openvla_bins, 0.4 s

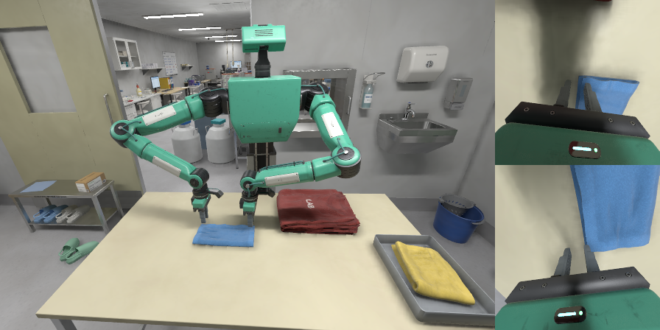R -197 244 1037, 4 91 42, -13 42 -90, 26. L 15 253 1005, 3 91 41, -15 41 -90, 26. Base. Camera 679, -4 -91 -42

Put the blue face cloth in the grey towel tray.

127 103 117 128 128 128 96 127 103 118 128 128 128 94 128 128 128
